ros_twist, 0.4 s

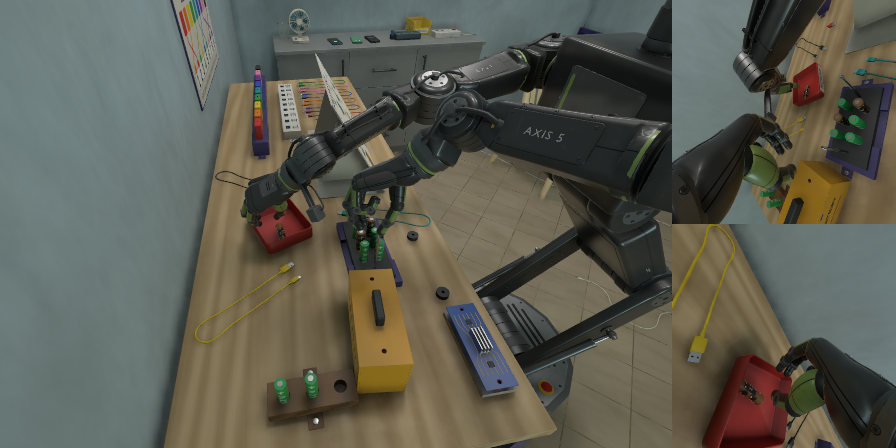R 726 -95 67, 4 -44 -90, 100 10 0, 27, tips 15 26 124, 24 68 125, 7 68 125, -10 40 66, -21 39 59. L 537 98 185, 16 22 -96, -79 61 1, 21, tips 14 -29 124, 24 -65 125, 6 -64 125, -10 -41 63, -22 -40 57. Base. Camera 671 503 566, -13 -73 -67, -98 18 0

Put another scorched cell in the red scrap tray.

right_twist: {linear: {x: -0.005, y: 0.004, z: 0.046}, angular: {x: 0.01, y: 0.01, z: 0.01}}
right_gripper: {position: 0.027}
right_thumb: {thumb_x: 0.000, thumb_y: 0.000, thumb_z: 0.000}
right_index: {index_x: 0.000, index_y: 0.000, index_z: 0.000}
right_middle: {middle_x: 0.000, middle_y: 0.000, middle_z: 0.000}
right_ring: {ring_x: 0.000, ring_y: 0.000, ring_z: 0.000}
right_little: {little_x: 0.000, little_y: 0.000, little_z: 0.000}
left_twist: {linear: {x: 0.150, y: 0.219, z: -0.013}, angular: {x: -0.25, y: 0.19, z: 0.01}}
left_gripper: {position: 0.021}
left_thumb: {thumb_x: 0.000, thumb_y: 0.000, thumb_z: 0.000}
left_index: {index_x: 0.000, index_y: 0.000, index_z: 0.000}
left_middle: {middle_x: 0.000, middle_y: 0.000, middle_z: 0.000}
left_ring: {ring_x: 0.000, ring_y: 0.000, ring_z: 0.003}
left_little: {little_x: 0.002, little_y: 0.000, little_z: 0.003}
cmd_vel: {linear: {x: 0.000, y: 0.000}, angular: {z: 0.000}}
